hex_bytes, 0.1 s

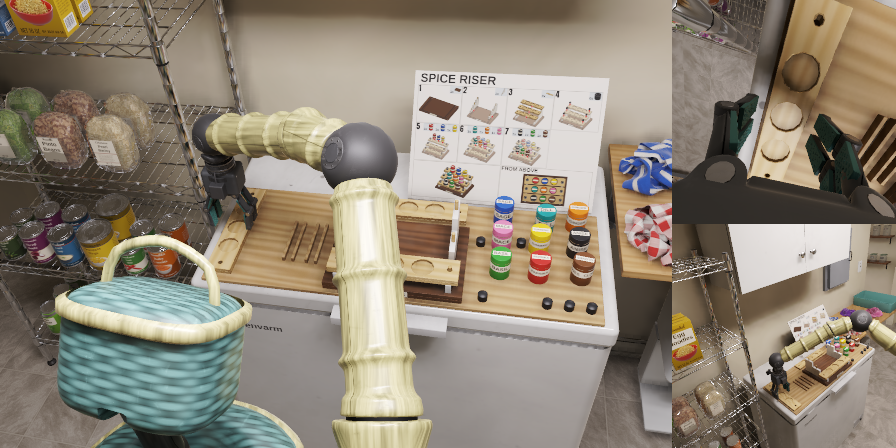R -322 1024 1136, -1 100 0, 97 1 -22, 74. Camera 1077, -6 68 73, 100 8 0

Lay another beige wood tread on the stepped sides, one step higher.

80380C8477E37FB7FD57A
